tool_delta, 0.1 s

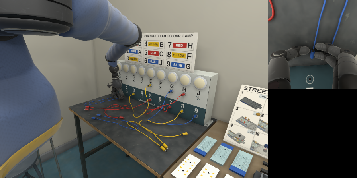R -132 509 1228, 10 99 8, -57 -1 82, 15, tips 0 -20 158, 15 18 158, -15 18 160. Base. Camera 511, 0 33 94, 100 1 0

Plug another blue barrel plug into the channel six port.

R502499505500500500492t500504500i500497502m500496500 B500500500
